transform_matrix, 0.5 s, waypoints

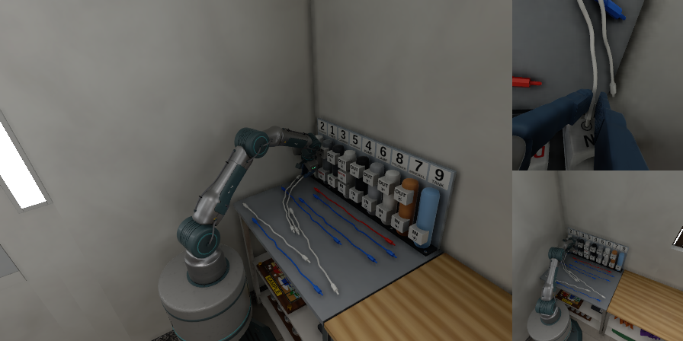R 697 292 61, 10 43 -90, 1 90 44, 10. Base. Camera -53 -887 867, 33 82 -48, 89 -43 -13
matrix: -0.995 0.009 0.098 0.697 0.051 0.900 0.433 0.292 -0.084 0.436 -0.896 0.061; gripper: 0.010
base: 0.000 0.000 0.000

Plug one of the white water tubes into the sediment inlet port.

matrix: -0.995 0.010 0.099 0.699 0.052 0.900 0.434 0.289 -0.085 0.437 -0.896 0.065
